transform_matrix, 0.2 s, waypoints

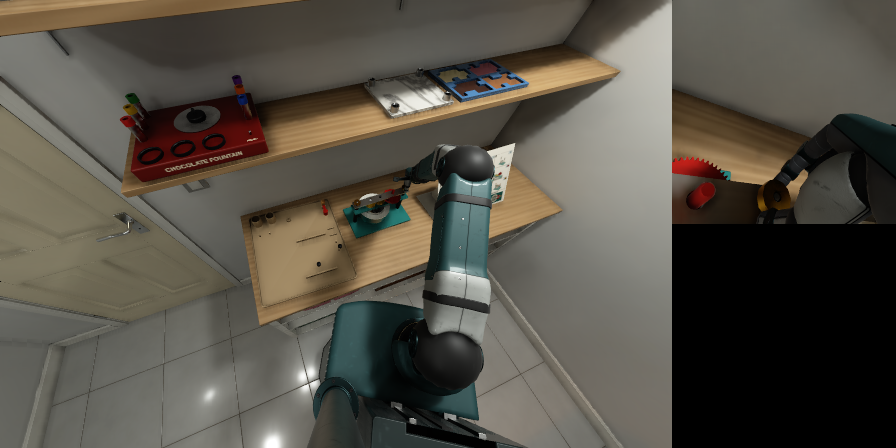R 742 -14 177, 0 0 -100, 100 -4 0, 11, tips 13 29 124, 16 66 125, 7 45 70. Base. Head 10 58. Camera 8 184 963, 52 9 -85, 17 -99 0
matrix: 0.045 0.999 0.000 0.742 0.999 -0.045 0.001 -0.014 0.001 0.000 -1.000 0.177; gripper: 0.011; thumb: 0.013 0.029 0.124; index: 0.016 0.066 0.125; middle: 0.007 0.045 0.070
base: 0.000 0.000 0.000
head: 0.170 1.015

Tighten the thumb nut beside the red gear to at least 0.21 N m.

matrix: 0.044 0.999 0.000 0.742 0.999 -0.044 0.003 -0.014 0.002 0.000 -1.000 0.177; gripper: 0.000; thumb: 0.015 0.028 0.123; index: 0.014 0.068 0.125; middle: 0.007 0.045 0.069
base: 0.000 0.000 0.001
head: 0.172 1.015
